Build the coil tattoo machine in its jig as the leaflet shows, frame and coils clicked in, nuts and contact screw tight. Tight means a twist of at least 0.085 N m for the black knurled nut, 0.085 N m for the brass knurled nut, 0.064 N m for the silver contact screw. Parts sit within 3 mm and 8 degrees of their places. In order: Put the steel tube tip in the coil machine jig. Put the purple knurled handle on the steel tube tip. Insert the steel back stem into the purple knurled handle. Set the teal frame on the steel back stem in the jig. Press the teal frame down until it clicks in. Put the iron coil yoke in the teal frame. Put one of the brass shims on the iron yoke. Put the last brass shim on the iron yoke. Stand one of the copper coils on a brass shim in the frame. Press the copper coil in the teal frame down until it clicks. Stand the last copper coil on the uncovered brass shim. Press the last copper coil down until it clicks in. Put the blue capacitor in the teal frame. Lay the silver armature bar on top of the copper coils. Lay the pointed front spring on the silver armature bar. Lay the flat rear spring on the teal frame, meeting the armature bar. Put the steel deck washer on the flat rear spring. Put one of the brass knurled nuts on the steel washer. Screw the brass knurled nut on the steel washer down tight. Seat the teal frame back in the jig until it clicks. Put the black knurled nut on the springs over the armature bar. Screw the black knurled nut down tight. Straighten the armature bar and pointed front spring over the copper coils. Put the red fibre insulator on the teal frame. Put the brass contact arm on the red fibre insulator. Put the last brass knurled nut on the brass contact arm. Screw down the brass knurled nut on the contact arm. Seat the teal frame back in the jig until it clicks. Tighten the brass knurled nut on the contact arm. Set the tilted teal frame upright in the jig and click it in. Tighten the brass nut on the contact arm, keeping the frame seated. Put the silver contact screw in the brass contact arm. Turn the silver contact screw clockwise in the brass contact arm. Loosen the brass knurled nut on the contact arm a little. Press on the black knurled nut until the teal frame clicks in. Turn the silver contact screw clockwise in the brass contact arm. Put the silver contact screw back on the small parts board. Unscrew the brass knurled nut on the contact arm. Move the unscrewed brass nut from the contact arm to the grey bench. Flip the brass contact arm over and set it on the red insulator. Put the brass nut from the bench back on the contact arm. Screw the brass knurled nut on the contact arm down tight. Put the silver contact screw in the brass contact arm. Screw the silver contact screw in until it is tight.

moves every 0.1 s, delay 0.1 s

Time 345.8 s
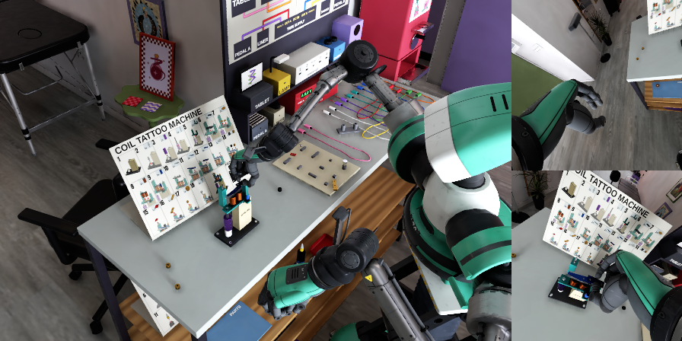C541 R487720495486598484430501572003t517533607i518557609m506544566r490542558l479541553e568649545 L513688373501600499600499490022t515471624i524435625m506435626r490460566l479460559e586690325

hold
R501500500
hold
hold
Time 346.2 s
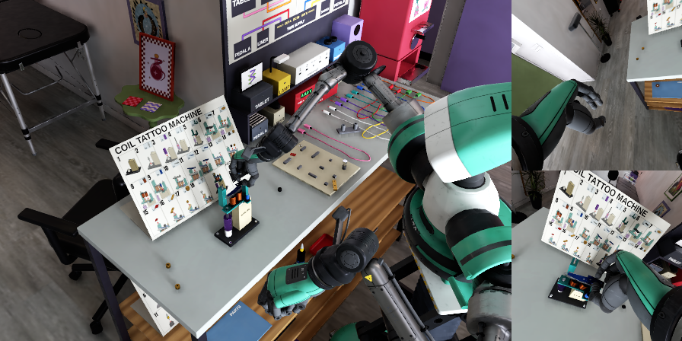C541 R487719495486598485432501573003t517533607i518557609m506544566r490542558l479541553e567649545 L513687373501600499600499490022t515471624i524435625m506435626r490460566l479460559e586689325

hold
hold
R500499500500501500500
hold
R500500500
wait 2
R500500500
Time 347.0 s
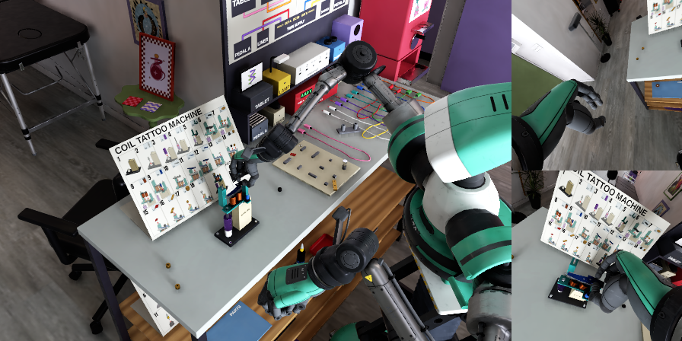C541 R487720495486598485432501574003t517533607i518557609m506544566r490542558l479541553e567649545 L512687373501600499600499490022t515471624i524435625m506435626r490460566l479460559e586689325

R500500500501500499500
R500501500
hold
hold
R500500500
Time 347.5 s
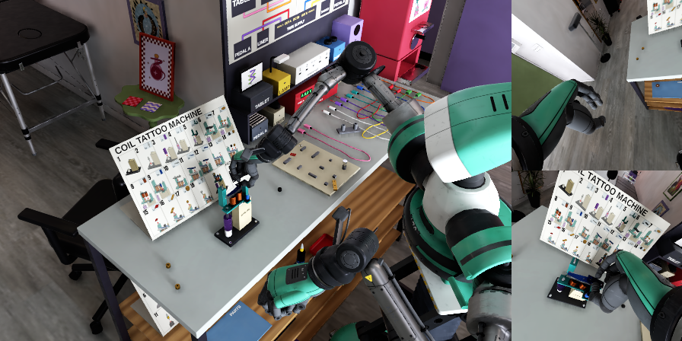C541 R487720495487598486432501574003t517533607i518557609m506544566r490542558l479541553e567649544 L512687373501600499600499490022t515471624i524435625m506435626r490460566l479460559e586689325

R500500500501500500500
R500501500
hold
hold
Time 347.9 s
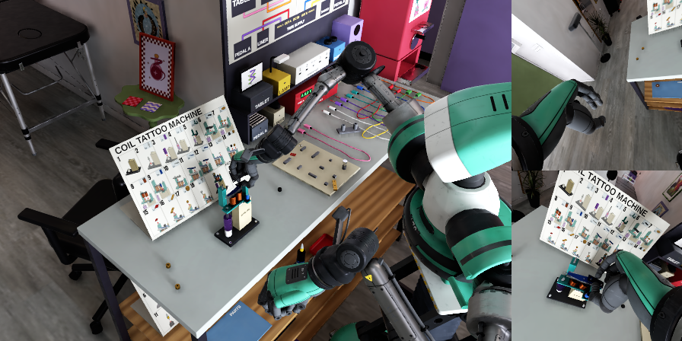C541 R487720495487598487432501574003t517533607i518557609m506544566r490542558l479541553e566649544 L513687373501600499600499490022t515471624i524435625m506435626r490460566l479460559e586689325

hold
R500499500500500499500
R500498500
R500498500501500499500
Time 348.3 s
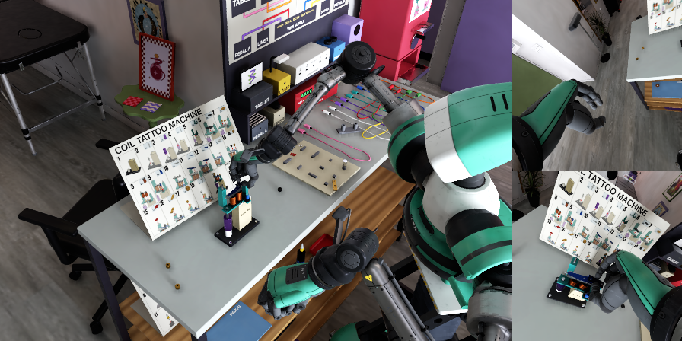C541 R487720495487598487432501574002t517533607i518557609m506544566r490542558l479541553e566649544 L513687373501600499600499490022t515471624i524435625m506435626r490460566l479460559e586689325

R500499500
hold
R500500500501499499500
Re498504501
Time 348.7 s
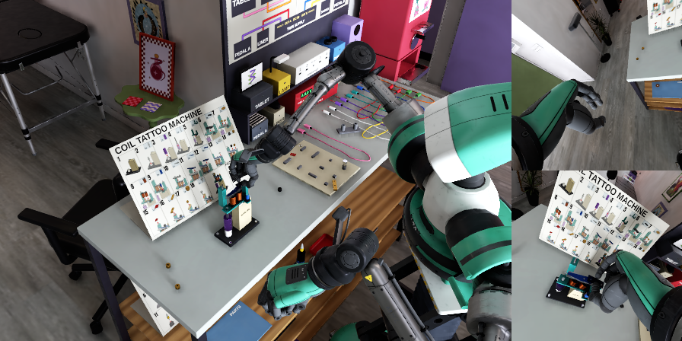C541 R487720495488598488432501574002t517533607i518557609m506544566r490542558l479541553e566649543 L513687373501600499600499490022t515471624i524435625m506435626r490460566l479460559e586689325

hold
Re498507503
R500499500501499499500
Rt501504498
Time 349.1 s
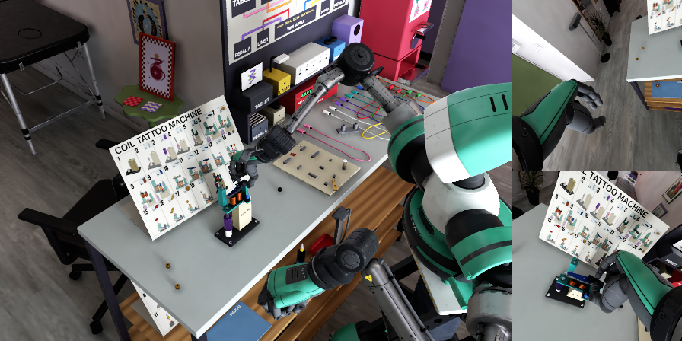C541 R487720495489599488432501573003t517533607i518557609m506544566r490542558l479541553e565650544 L513687373501600499600499490022t515471624i524435625m506435626r490460566l479460559e586690325

R500499499501499499500e498502500
hold
R500500500501500499500
hold
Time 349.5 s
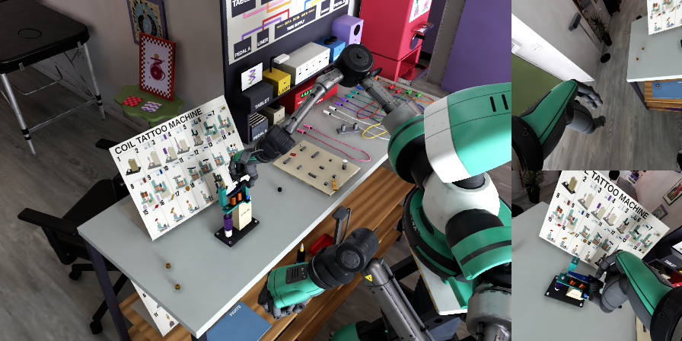C541 R487720495491599490431501572003t518533607i518557608m506544566r490542558l479541553e565651544 L513687373501600499600499490022t515471624i524435625m506435626r490460566l479460559e586690325

R500499500501500499500
R500499500501499499500
hold
hold
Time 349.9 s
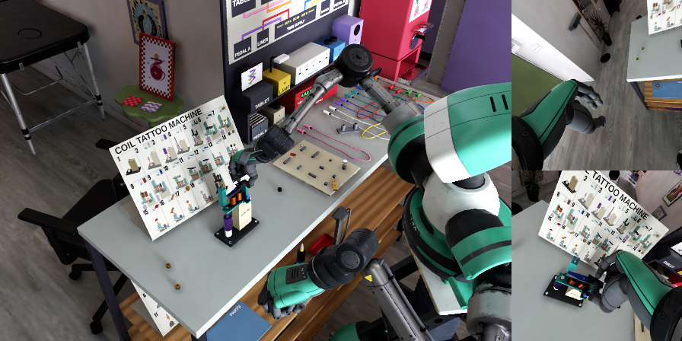C541 R487720495492599491431501572003t518533607i518557608m506544566r490542558l479541553e564651544 L513687373501600499600499490022t515471624i524435625m506435626r490460566l479460559e586690325

R500500499501500500500
hold
hold
hold
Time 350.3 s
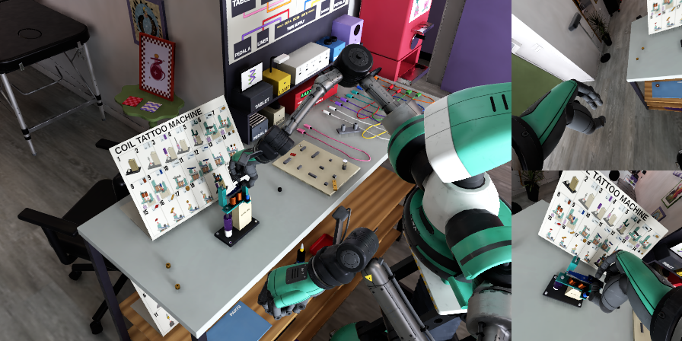C541 R487720495492599492430500572003t518533607i518557608m506544566r490542558l479541553e564651543 L513687373501600499600499490022t515471624i524435625m506435626r490460566l479460559e586690325

R500500500
R500500500500499499500
hold
hold
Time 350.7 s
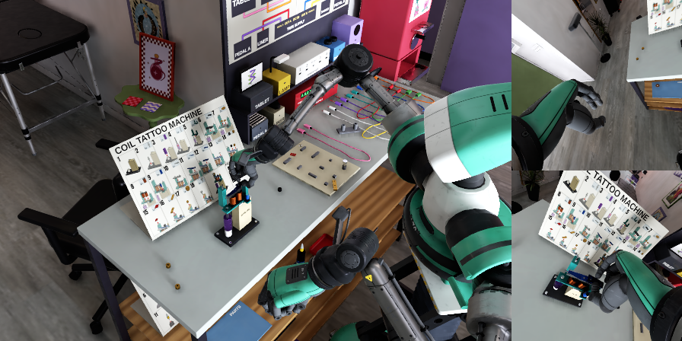C541 R487720495493599492430501571003t518533607i518557608m506544566r490542558l479541553e564651543 L513687373501600499600499490022t515471624i524435625m506435626r490460566l479460559e586690325

R500500500501500500500
hold
R500501500
R500501500500499499500
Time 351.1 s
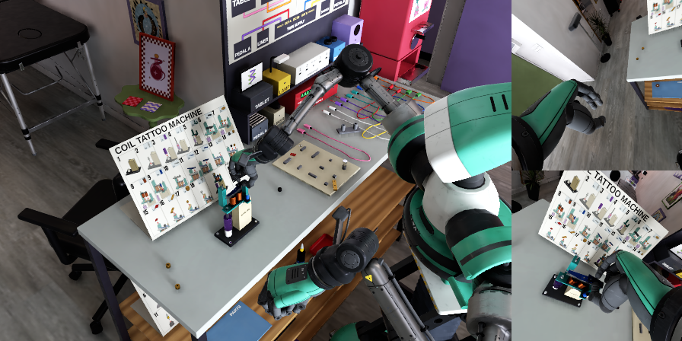C541 R487720495493599493430500571003t518533607i518557608m506544566r490542558l479541553e564651543 L513687373501600499600499490022t515471624i524435625m506435626r490460566l479460559e586690325

hold
hold
R500500500501500500500
hold
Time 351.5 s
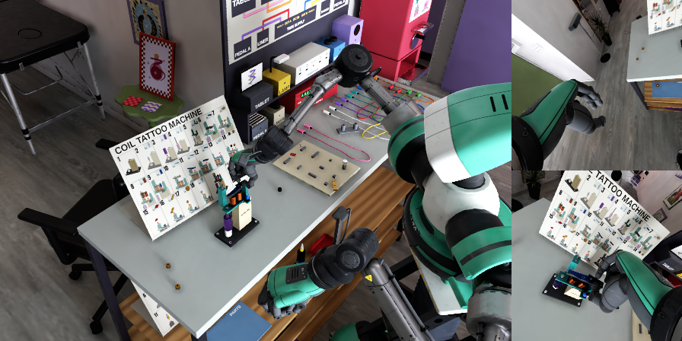C541 R487720495494600493429501571003t518533607i518557608m506544566r490542558l479541553e564651543 L513687373501600499600499490022t515471624i524435625m506435626r490460566l479460559e586690325

hold
hold
hold
R501500500
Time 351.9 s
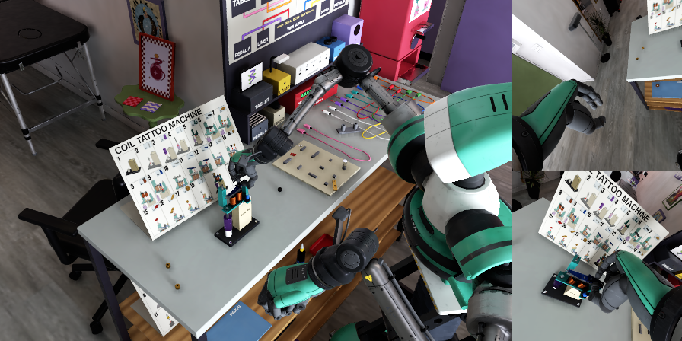C541 R487720495494600493429500571003t518533607i518557608m506544566r490542558l479541553e564651542 L513687373501600499600499490022t515471624i524435625m506435626r490460566l479460559e586690325

hold
R500501500501499499500
hold
hold
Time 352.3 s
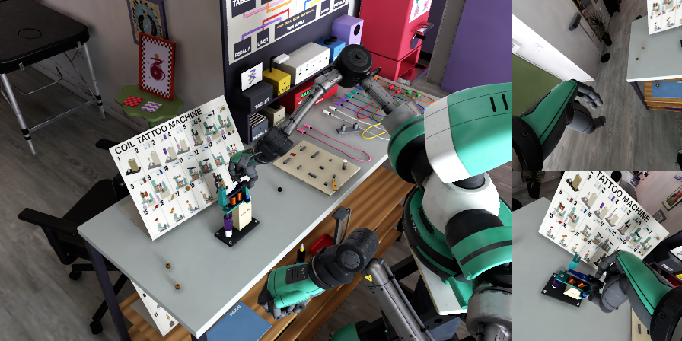C541 R487721496495600494429500570003t518533607i518557608m506544566r490542558l479541553e563651542 L513687373501600499600499490022t515471624i524435625m506435626r490460566l479460559e586690325

R501500499
R501500499501500499500
hold
R500500500
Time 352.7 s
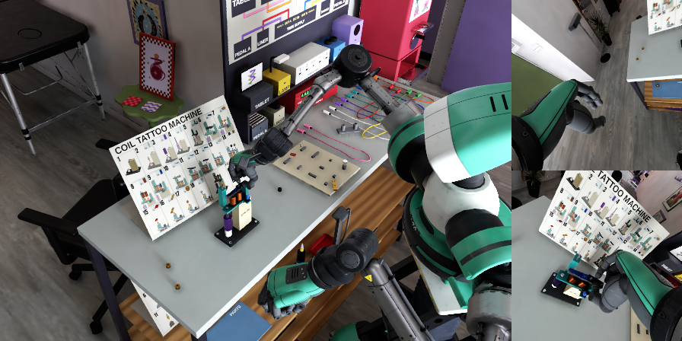C541 R487721495496600495429500570003t518533607i518557608m506544566r490542558l479541553e563650542 L513687373501600499600499490022t515471624i524435625m506435626r490460566l479460559e586690325

R500501500500499500500
hold
hold
R500500500501500500500
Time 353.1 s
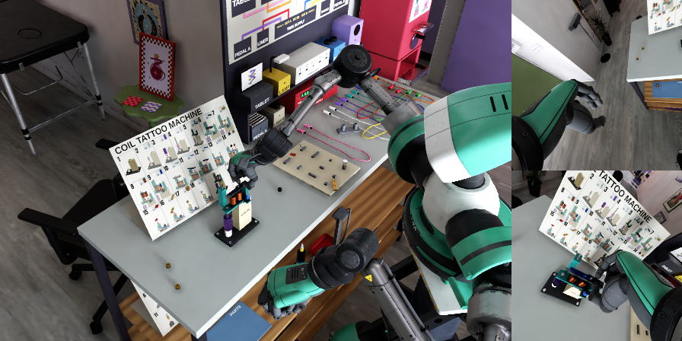C541 R487721495496600495428500569003t518533607i518557608m506544566r490542558l479541553e563650542 L513687373501600499600499490022t515471624i524435625m506435626r490460566l479460559e586690325

hold
hold
hold
Rt500502499i500498499
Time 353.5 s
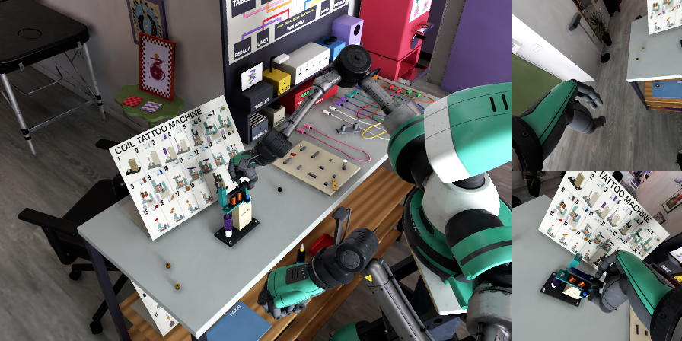C541 R487721495496600496428500569003t518533607i518557608m506544566r490542558l479541553e563650541 L513687373501600499600499490022t515471624i524435625m506435626r490460566l479460559e586690325

Rt499500500i500499500
Rt500499500i500501500
Rt500498500i500502500
R501499500t501497500i500503500
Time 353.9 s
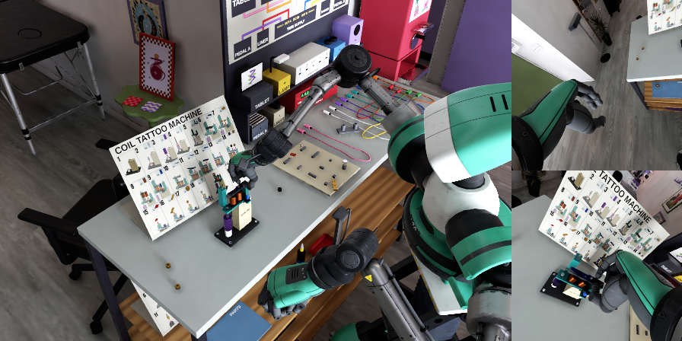C541 R487721495496600496428500569003t517532607i518558609m506544566r490542558l479541553e563650541 L512687373501600499600499490022t515471624i524435625m506435626r490460566l479460559e586690325

Rt500499500i499504500m500499503r500500502l500499502
Rt500501499m500500506
Ri500501499m500500506r500497504l501498503
R500498500i500500499m500500502r500498504l501498503
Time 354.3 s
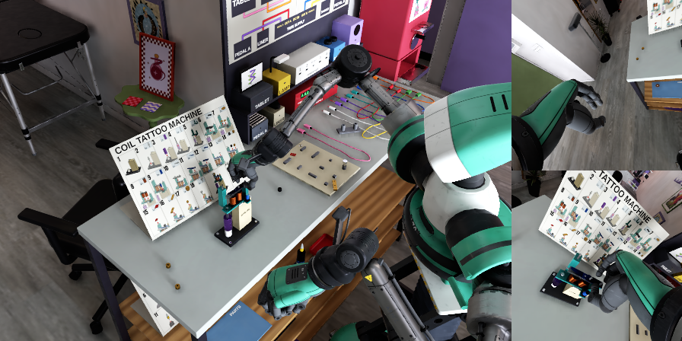C541 R487721495496600496428500569006t518531607i518562609m506543570r490542560l478540555e563650541 L513687373501600499600499490022t515471624i524435625m506435626r490460566l479460559e586690325

R500494500m500500502l501499503
R500489500m500500502r500500502l500500502
R500485500r500500502
R500487500m500501502r500500502l500500501
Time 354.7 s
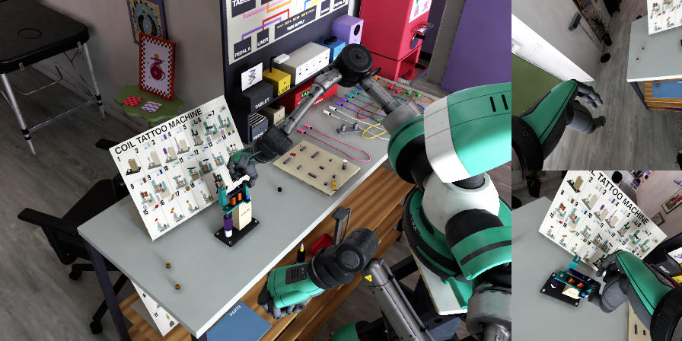C541 R487718495496600496428500569006t518532606i518562608m506543573r490540564l479539558e564649541 L512687373501600499600499490022t515471624i524435625m506435626r490460566l479460559e586690325

R500492500l500500501
Rl500500501
hold
hold
R504499507500498500500t500497500i500503500
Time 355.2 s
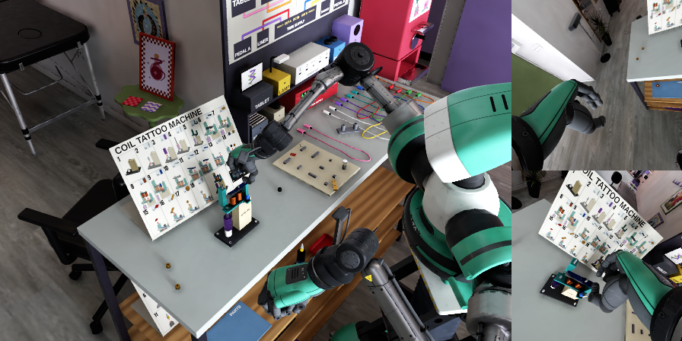C541 R487716495496600496428500569006t518532606i518562608m506544574r490540566l478539559e564649541 L512687373501600499600499490022t515471624i524435625m506435626r490460566l479460559e586690325

R508498515500495500500
R514503529499491500500
R519511539499487500500
R523517546499485500500
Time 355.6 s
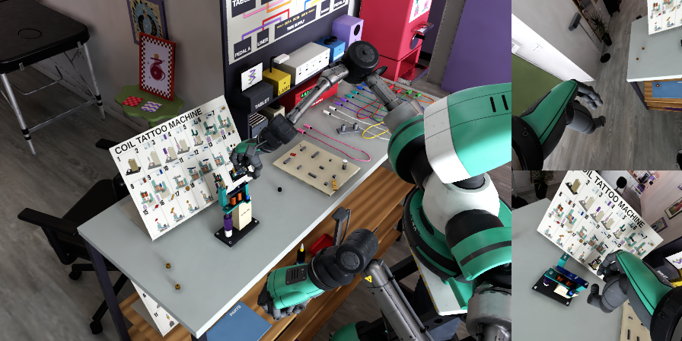C541 R492717505496600495420500561010t518529606i518565608m506544574r490540566l478539559e573653553 L512688373501600500600499490022t515471624i524435625m506435626r490460566l479460559e586690325

R524518547499484499500
R524518548500484499500
R524518547500484500500
R524518546499484500500
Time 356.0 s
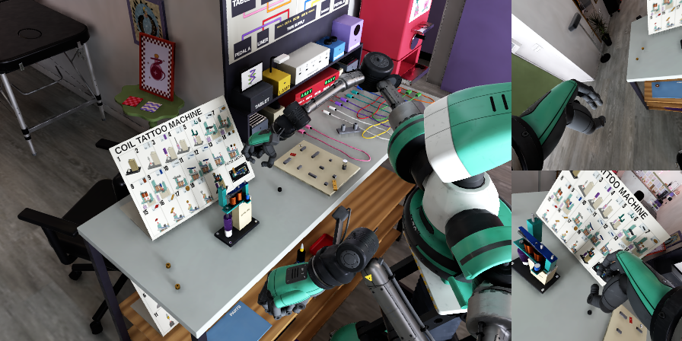C541 R501723522498600493410501544010t518529606i518565608m506544574r490540566l478539559e588668567 L513687373501600500600499490022t515471624i524435625m506435626r490460566l479460559e586690325

R524518546499484499500e548592508
R525519547499483499500e546579495
R525520549500484499500
R525519548500484500500
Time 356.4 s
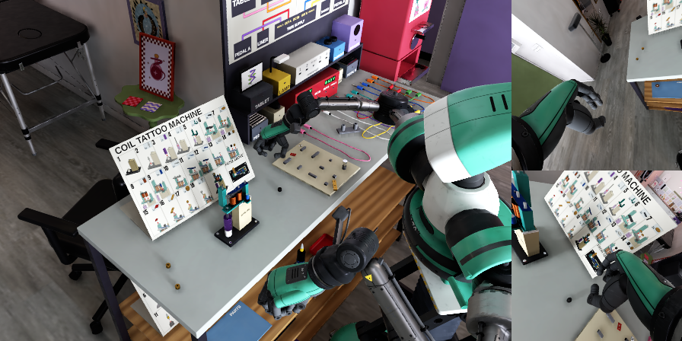C541 R510731540499600491402501522010t518529606i518565608m506544574r490540566l478539559e607704572 L513687373501600500600499490022t515471624i524435625m506435626r490460566l479460559e586690325

R525518547500484500500
R525518547500483500500
R524518547500483499500
R523518547500483499500
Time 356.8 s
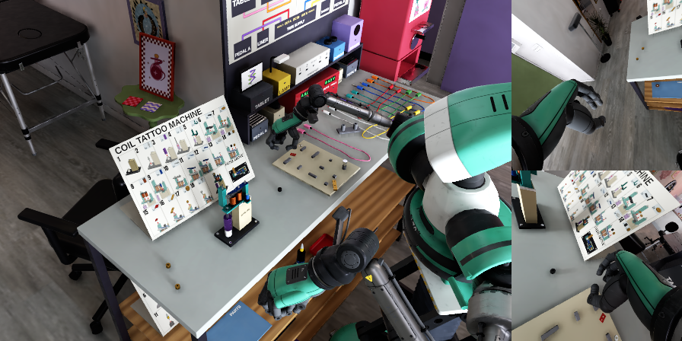C541 R521738559501600491400501500010t518529606i518565608m506544574r490540566l478539559e621720565 L513687373501600500600499490022t515471624i524435625m506435626r490460566l479460559e586690325

R523517547500483500500e510504496
R524517547500483500500
R524517547500484500500
R523517545499484500500
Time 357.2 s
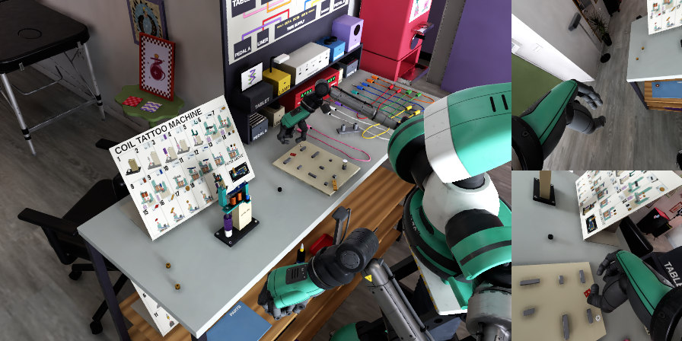C541 R530745578504599490403502477010t518529606i518565608m506544574r490540566l478539559e625723563 L513687373501600499600499490022t515471624i524435625m506435626r490460566l479460559e586690325

R521516541499485500500
R515516530500489500500
R509516518501494500500
R504511507
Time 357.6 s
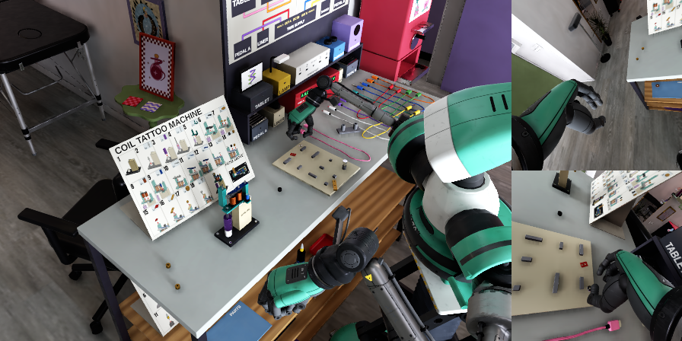C541 R538752592505599490408501460010t518529606i518565608m506544574r490540566l478539559e623722564 L513687373501600499600499490022t515471624i524435625m506435626r490460566l479460559e586690325

hold
R500500500
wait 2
R500508500
R500516501
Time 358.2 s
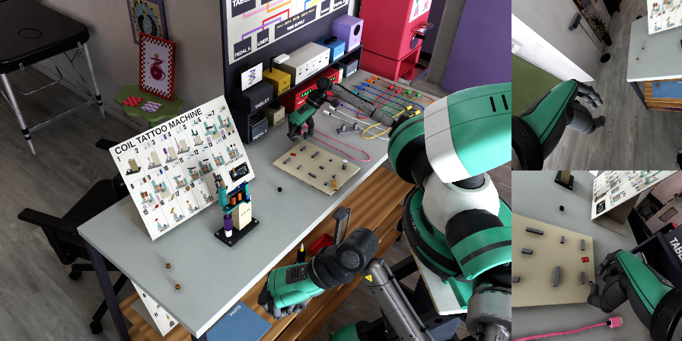C541 R539754594506599490409501459010t518529606i518565608m506544574r490540566l478539559e623722564 L513687373501600499600499490022t515471624i524435625m506435626r490460566l479460559e586690325

R500519501
R500515500
R500509500
hold
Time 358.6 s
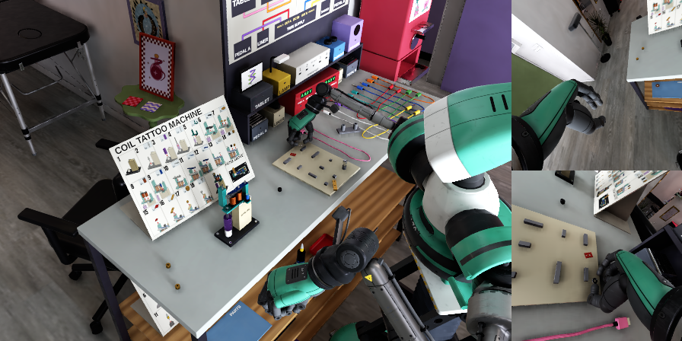C541 R539760594506599490409501459010t518529606i518565608m506544574r490540566l478539559e623724563 L513687373501600499600499490022t515471624i524435625m506435626r490460566l479460559e586690325

R500500500
hold
Ri499501500
R500501500
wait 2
R500502500i499501501
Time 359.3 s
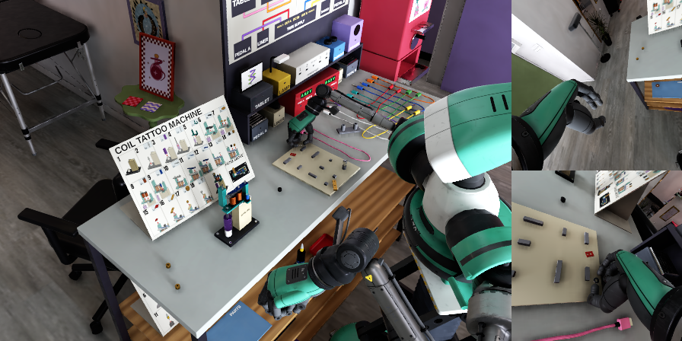C541 R539761594505599491409501459010t518529606i518565607m506544574r490540566l478539559e623724563 L513687373501600499600499490022t515471624i524435625m506435626r490460566l479460559e586690325

Rt499500501
hold
Rt500505501i501496501
Rt500505500
Ri501495500
Ri500495500
Ri500495500
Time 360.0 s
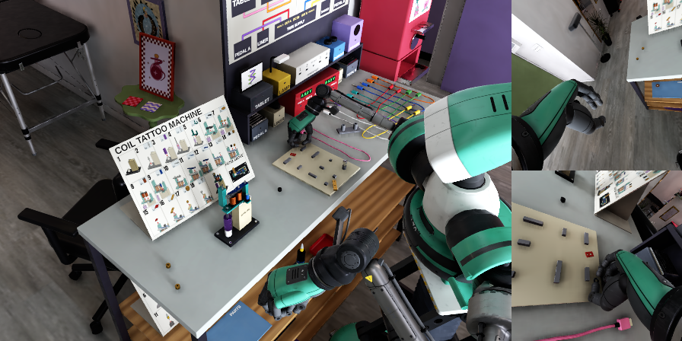C541 R539761594505599491409501459004t518533606i519561608m506544574r490540566l478539559e623724563 L513687373501600499600499490022t515471624i524435625m506435626r490460566l479460559e586690325

Rt500501500i500496500
Rt500502500i500496500
Rt500500499i500499499
Rt500502499i500497499m500500497r500500497l501501498
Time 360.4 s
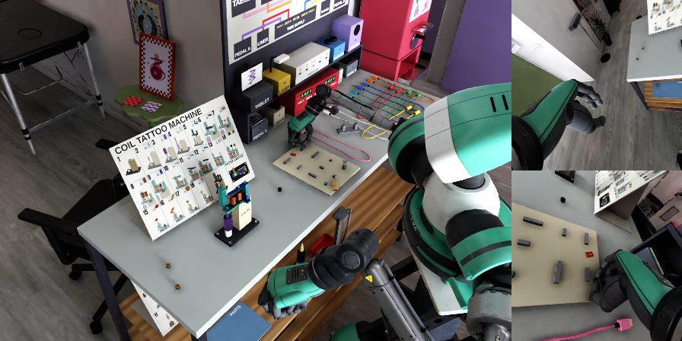C541 R538761594505599491409501459001t518534606i518557608m506544574r490540566l478539559e623724563 L513687373501600499600499490022t515471624i524435625m506435626r490460566l479460559e586690325

hold
Rt500503499m500500497r500500497l501500497
Rm500500497r500500497l500500498
R501503500i501496499m500500497r500500497l500500498
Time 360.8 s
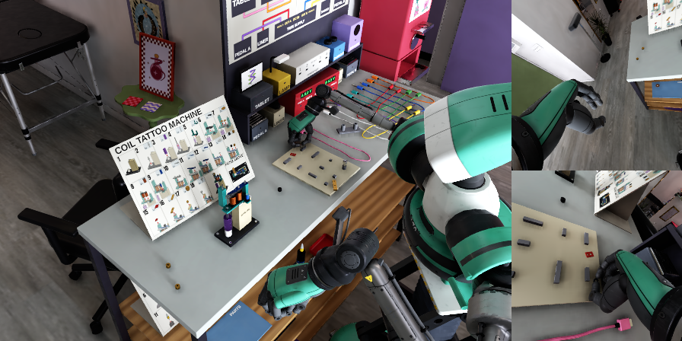C541 R538761594505599491409501459002t518534606i518557608m506544571r490540563l479539557e623724563 L513687373501600499600499490022t515471624i524435625m506435626r490460566l479460559e586690325

hold
Rm500500497r500501498l500501498
hold
hold
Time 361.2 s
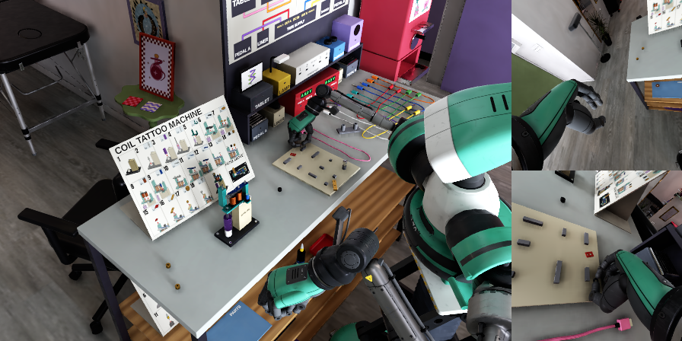C541 R538761594505599491409501459001t518534606i519557608m506544568r490540560l479540555e623724563 L513687373501600499600499490022t515471624i524435625m506435626r490460566l479460559e586690325

R501500500m500500498r500501499l500501499
R501498500
R501494500
R500491500
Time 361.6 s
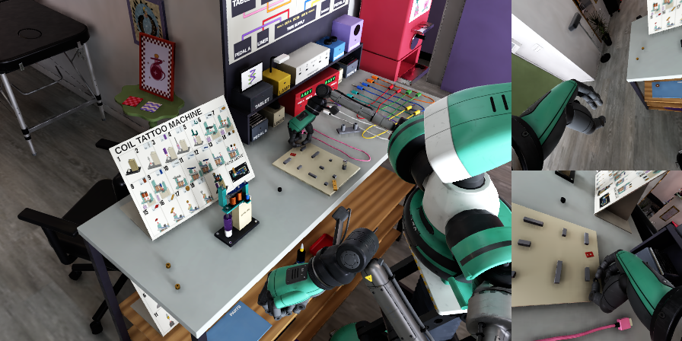C541 R539761594506599490409501459001t518534606i519557608m506544565r490541559l478541553e623724563 L513687373501600499600499490022t515471624i524435625m506435626r490460566l479460559e586690325

R500492500i500497498
Rt500502499m500500501l501499500
Rm500500502r499500501l501499501
hold
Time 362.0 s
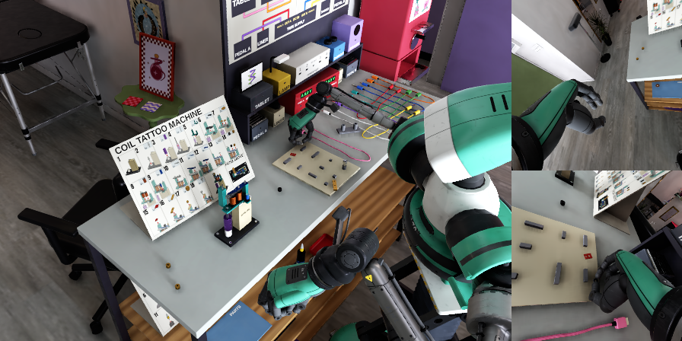C541 R539759594506599491409501459001t518534606i518557608m506544565r490541559l479541553e623723563 L513687373501600499600499490022t515471624i524435625m506435626r490460566l479460559e586690325

Rm500500502
R497497495500502500500
R493492486500504500500
R488487475500507500500
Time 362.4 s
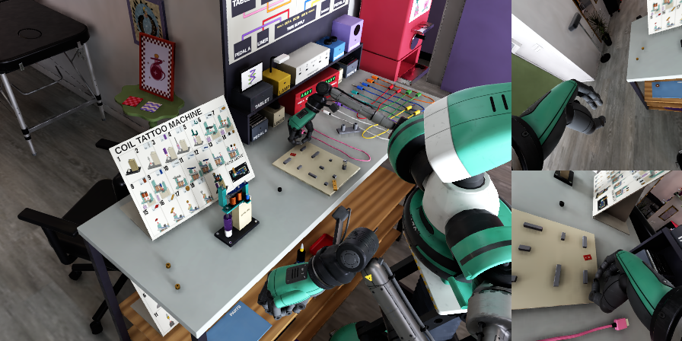C541 R537757591505599490408501462001t518534606i518557608m507544567r490541560l479540554e623724563 L513687373501600499600499490022t515471624i524435625m506435626r490460566l479460559e586690325

R483483466500510500500
R480480460500512500500
R478478457499512500500
R478477455499511500500
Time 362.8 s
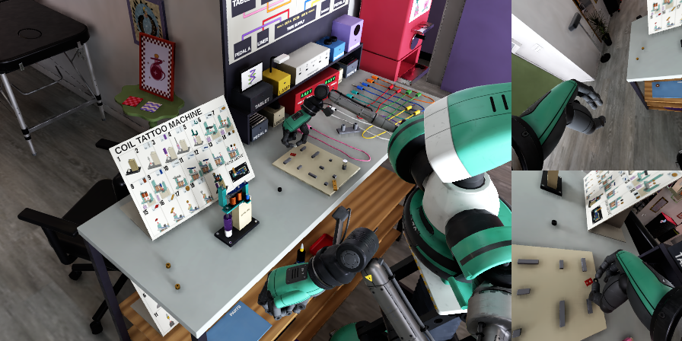C541 R531751579504599490403501474001t518534606i518557608m507544568r490541560l479540554e625725562 L513687373501600499600499490022t515471624i524435625m506435626r490460566l479460559e586690325

R477477455499510500500e494493505
R477478455500511500500
R478480456499514501500t501503499m500500499
R478481456499515501500
